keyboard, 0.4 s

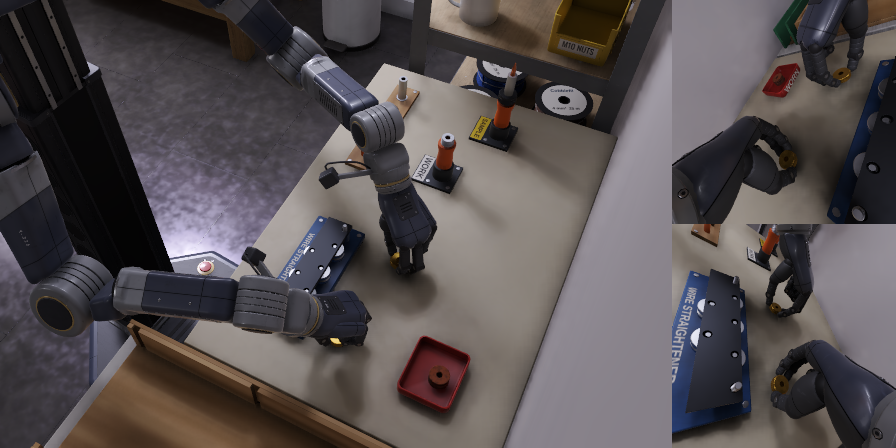R -16 965 514, 1 100 0, 88 -1 47, 23, tips 16 27 124, 24 65 125, 7 66 125, -10 40 63, -21 39 57. L 89 966 660, 0 100 0, -46 0 89, 23, tips 15 -28 124, 24 -66 126, 6 -66 125, -10 -40 63, -21 -39 57. Base. Camera 1833, -1 80 61, 100 2 0

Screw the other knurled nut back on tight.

R> a14 r33 w7 q6 x15 thumb 1 5 -2 index -1 -3 0 middle 0 -2 -1 ring 0 0 -4 little 0 1 -2 L> a22 r35 w11 q6 x15 thumb 0 -3 -1 index 0 1 -1 middle 0 3 -1 ring 0 0 -4 little 1 -1 -2
